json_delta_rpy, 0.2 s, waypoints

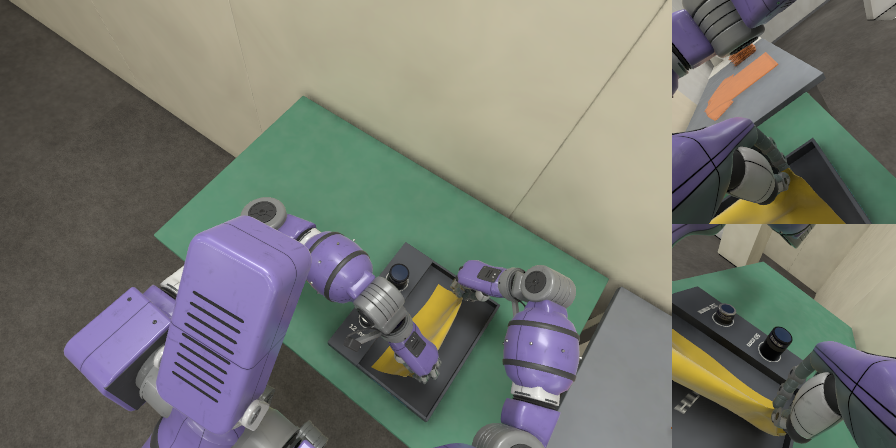R 577 -218 98, 0 0 -100, 1 100 0, 0, tips 17 43 122, 21 56 124, 4 43 124, -12 47 121. L 373 -202 96, 0 0 -100, 0 100 0, 0, tips 16 -58 119, 20 -69 125, 4 -70 124, -13 -67 121. Base. Camera 164 -185 1041, 36 29 -89, 61 -79 -1

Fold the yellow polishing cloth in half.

{"right": {"position": {"x": 2.5, "y": -36.0, "z": -50.0}, "grip": 0.01, "thumb": {"thumb_x": -0.5, "thumb_y": 11.9, "thumb_z": -5.3}, "index": {"index_x": -0.9, "index_y": -10.2, "index_z": -4.0}, "middle": {"middle_x": 0.8, "middle_y": -3.2, "middle_z": -1.8}, "ring": {"ring_x": 0.0, "ring_y": -0.2, "ring_z": -0.1}}, "left": {"position": {"x": 2.5, "y": -36.0, "z": -50.0}, "rotation": {"roll": 0.0, "pitch": -0.1, "yaw": 0.0}, "thumb": {"thumb_x": 0.7, "thumb_y": -6.2, "thumb_z": -3.2}, "index": {"index_x": -0.3, "index_y": 10.0, "index_z": -2.8}, "middle": {"middle_x": 0.1, "middle_y": 1.7, "middle_z": -0.7}, "ring": {"ring_x": 0.0, "ring_y": -0.3, "ring_z": 0.1}}, "base": {"forward": -0.4, "left": 0.3, "turn_left": 0.0}}
